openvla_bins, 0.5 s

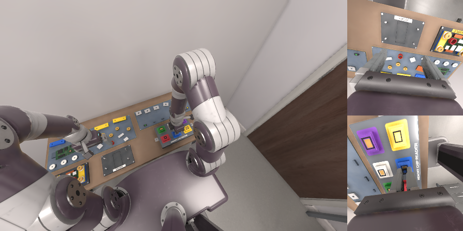R 17 99 745, 0 55 84, 43 76 -49, 13. L -366 160 587, 0 55 84, -90 36 -24, 94. Base. Camera 743, 0 -55 -84

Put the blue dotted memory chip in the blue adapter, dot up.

128 132 134 128 128 128 26 128 128 128 128 128 128 255 128 128 128
